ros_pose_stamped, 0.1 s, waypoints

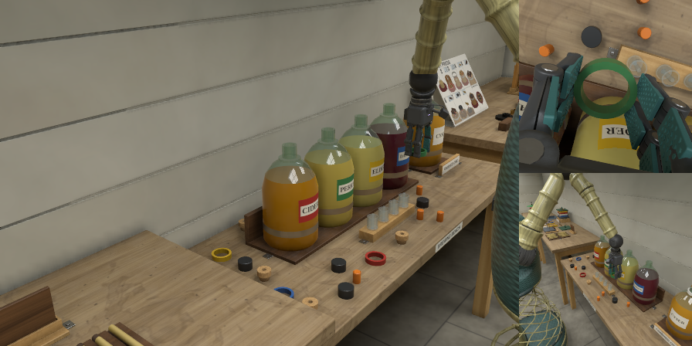R 540 -481 213, 0 -1 -100, 11 99 -1, 55. Base. Camera 6 1119 770, 55 -75 -36, -81 -58 -3
pose: {position: {x: 0.5402, y: -0.4813, z: 0.2132}, orientation: {x: 0.054, y: 0.999, z: -0.005, w: 0.001}}
gripper: {position: 0.0553}
base: {forward: 0.0000, left: 0.0000, turn_left: 0.000}

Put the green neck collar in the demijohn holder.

pose: {position: {x: 0.6025, y: -0.3960, z: 0.2928}, orientation: {x: 0.054, y: 0.999, z: -0.002, w: 0.002}}
gripper: {position: 0.0456}
base: {forward: 0.0005, left: 0.0000, turn_left: 0.000}
